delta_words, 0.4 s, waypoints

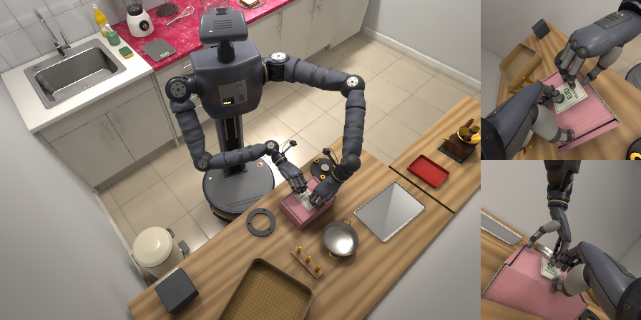R 209 1119 610, 36 76 -54, 40 -65 -65, 20, tips 15 28 124, 21 63 125, 4 63 125, -12 64 121, -27 65 109. L 282 1125 579, 3 99 12, 80 -10 59, 70, tips 15 -4 124, 21 -89 126, 4 -89 126, -13 -90 122, -28 -91 109. Base. Camera 1220, -4 82 57, 100 5 0

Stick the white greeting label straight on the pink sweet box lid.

R left 72 up 26 near 1 tipaway 5 ccw 3 tipleft 4 close 2t500502500m500499500 L left 12 down 4 away 16 tipaway 1 open 3t500500500i500500500m499494501l500500500 B500500500
